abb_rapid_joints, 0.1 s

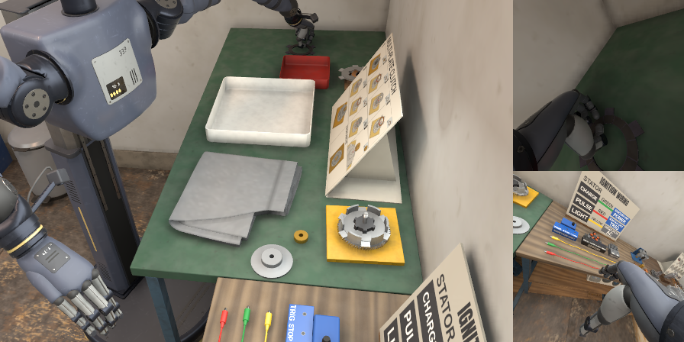R joints -3 142 -34 123 -17 4 148, 415 -447 1052, 0 0 -100, 100 0 0, 96, tips 15 -12 123, 21 106 124, 4 106 125, -13 107 122, -28 104 102. L joints 54 89 -120 37 132 -20 25, 185 912 846, 0 0 -100, -13 -99 0, 3, tips 18 -33 106, 19 -58 108, 6 -43 72, -10 -40 64, -21 -39 58. Torso joints 722. Camera 892 -688 1705, -39 65 -65, 87 49 -4
T_ROB_R: MoveAbsJ [-3.3,142.2,-34.4,123.5,-17.2,3.8,147.9], vmax, fine, tool0;
T_ROB_R: g_MoveTo 96.0;
T_ROB_R: Set_thumb [14.9,-12.0,123.1];
T_ROB_R: Set_index [21.1,105.6,124.2];
T_ROB_R: Set_middle [3.9,106.3,125.3];
T_ROB_R: Set_ring [-12.5,106.7,121.6];
T_ROB_R: Set_little [-28.2,104.3,102.2];
T_ROB_L: MoveAbsJ [53.9,88.9,-120.0,37.1,132.5,-20.3,25.4], vmax, fine, tool0;
T_ROB_L: g_MoveTo 2.8;
T_ROB_L: Set_thumb [17.7,-33.0,106.4];
T_ROB_L: Set_index [18.6,-58.2,107.7];
T_ROB_L: Set_middle [6.1,-43.5,71.8];
T_ROB_L: Set_ring [-9.6,-40.2,64.1];
T_ROB_L: Set_little [-21.3,-39.3,58.0];
Set_torso [722.0];

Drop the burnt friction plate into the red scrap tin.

T_ROB_R: MoveAbsJ [-3.2,142.1,-34.5,123.4,-17.3,3.9,147.9], vmax, fine, tool0;
T_ROB_L: MoveAbsJ [55.3,90.2,-118.7,38.5,127.7,-21.2,27.8], vmax, fine, tool0;
T_ROB_L: g_MoveTo 0.0;
T_ROB_L: Set_thumb [17.7,-37.0,104.4];
T_ROB_L: Set_index [19.4,-53.2,105.7];
T_ROB_L: Set_middle [6.0,-43.5,68.8];
T_ROB_L: Set_ring [-9.6,-40.2,61.1];
T_ROB_L: Set_little [-20.4,-39.2,56.8];
